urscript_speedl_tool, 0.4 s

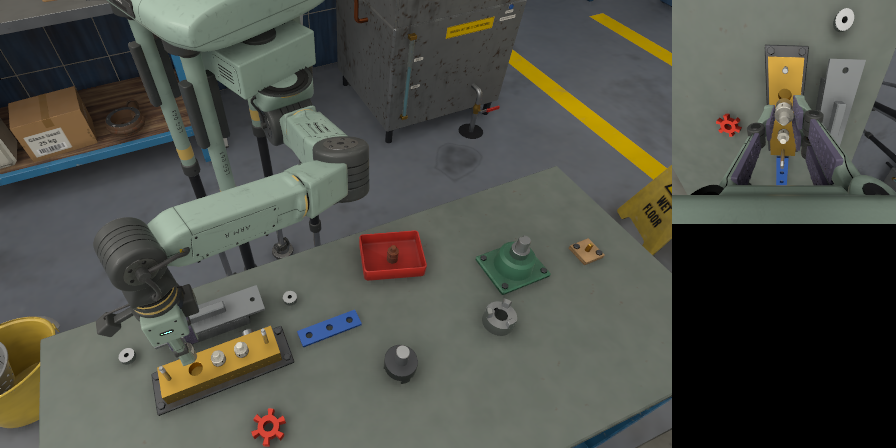R -263 688 321, -1 100 -3, -40 3 92, 22. Base. Camera 1670, -2 77 64, 100 2 0

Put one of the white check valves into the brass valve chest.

speedl(in_tool([0.004, 0.001, 0.075, -0.05, -0.05, 0.03]), a=5)
rq_move(219)
set_base([0.000, 0.000, 0.000])
